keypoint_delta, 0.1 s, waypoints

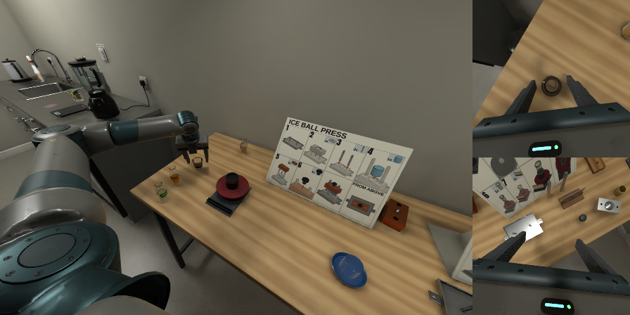R 626 367 -48, 32 94 12, 35 0 -94, 128. L -189 524 658, -4 94 35, 99 0 11, 78. Base. Head 33 38. Camera 579, 0 61 79, 100 0 0

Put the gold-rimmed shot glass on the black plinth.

R501500499 L498507499503499500503501501 B500500500 E499500
